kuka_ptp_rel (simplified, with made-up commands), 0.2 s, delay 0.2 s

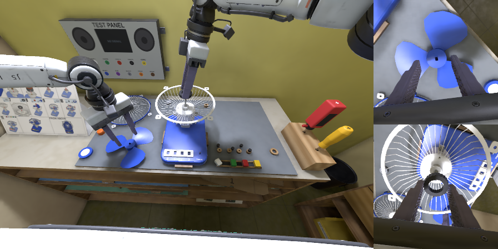R joints 115 3 -111 57 -50 81 130, 541 25 224, -2 21 -98, -99 -13 0, 47. L joints 117 52 -123 113 -79 73 -73, 420 252 89, 0 0 -100, -79 62 0, 59. Torso joints 354. Camera 148 3 490, 65 3 -76, 4 -100 0

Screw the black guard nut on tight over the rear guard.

R: PTP_REL {A1 -0.56, A2 -0.06, A3 -0.22, A4 0.25, A5 -0.28, A6 -0.68, A7 0.09}
R: GRIP(37.5)
L: PTP_REL {A1 -0.54, A2 -0.08, A3 -0.14, A4 -0.10, A5 -0.44, A6 -0.45, A7 0.07}
